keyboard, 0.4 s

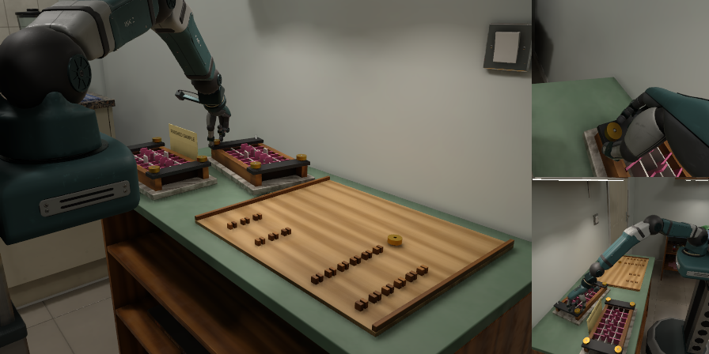R -152 356 1364, -14 99 10, 41 -4 91, 24, tips 16 19 125, 15 74 125, 6 43 74. Base. Camera 1254, 0 33 94, 100 1 0

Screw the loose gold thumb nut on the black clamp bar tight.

> a3 r2 k3 q6 l4
